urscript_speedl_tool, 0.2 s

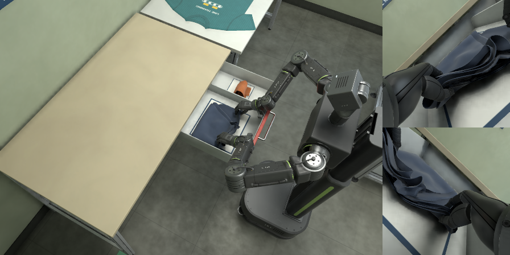R 352 1446 978, -24 97 2, -93 -24 29, 0, tips 14 34 104, 18 49 104, 3 44 107, -10 41 103, -24 42 91. L 247 1442 790, -17 97 18, 79 24 -56, 4, tips 15 -33 104, 17 -50 104, 4 -49 105, -11 -46 102, -23 -47 92. Base. Camera 2158, 4 86 52, 100 -5 0

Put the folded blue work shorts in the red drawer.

speedl(in_tool([0.000, -0.035, 0.018, 0.16, 0.00, 0.01]), a=5) # right
rq_move(255) # right
set_thumb([0.000, 0.000, 0.000]) # right
set_index([0.000, 0.000, 0.000]) # right
set_middle([0.000, 0.000, 0.000]) # right
set_ring([0.000, 0.000, 0.000]) # right
set_little([0.000, 0.000, 0.000]) # right
speedl(in_tool([0.004, 0.024, 0.018, -0.16, -0.01, 0.00]), a=5) # left
rq_move(255) # left
set_thumb([0.000, 0.000, 0.000]) # left
set_index([0.000, 0.000, 0.000]) # left
set_middle([0.000, 0.000, 0.000]) # left
set_ring([0.000, 0.000, 0.000]) # left
set_little([0.000, 0.000, 0.000]) # left
set_base([0.000, 0.000, 0.00])
